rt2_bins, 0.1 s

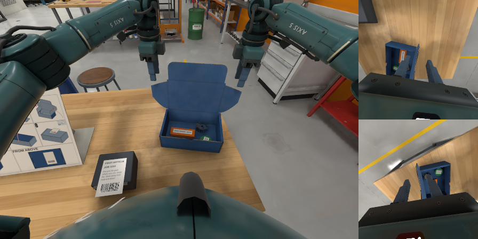R 581 -176 249, -1 0 -100, -100 5 1, 44. L 599 133 249, -1 -1 -100, 100 -5 -1, 43. Base. Head 4 47. Camera 109 6 529, 68 5 -73, 7 -100 0

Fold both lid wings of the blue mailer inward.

0 128 128 122 128 128 128 153 128 128 122 128 128 128 155 128 128 128 128 128
